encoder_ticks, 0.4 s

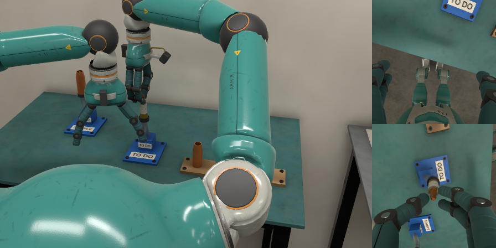R joints 150 45 -105 71 -53 89 74, 567 -60 1018, -1 0 -100, -92 40 1, 13, tips 0 -16 145, 12 15 147, -12 13 146. L joints 133 47 -69 106 -68 97 2, 409 6 993, 0 0 -100, 0 -100 0, 126, tips 0 75 145, 12 -74 147, -12 -74 147. Torso joints 361. Base. Camera -417 -122 1502, 86 -5 -50, -5 -100 1
3750,2559,856,2852,1441,3057,2887,13,0,-16,145,12,15,147,-12,13,146,3560,2579,1262,3252,1273,3157,2065,126,0,75,145,12,-74,147,-12,-74,147,361,0,0,2048

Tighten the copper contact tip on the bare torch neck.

3708,2574,945,2870,1379,3095,2321,13,0,-16,145,12,15,146,-12,14,147,3561,2579,1262,3251,1274,3158,2065,126,0,75,145,12,-74,147,-12,-74,147,360,0,0,2048
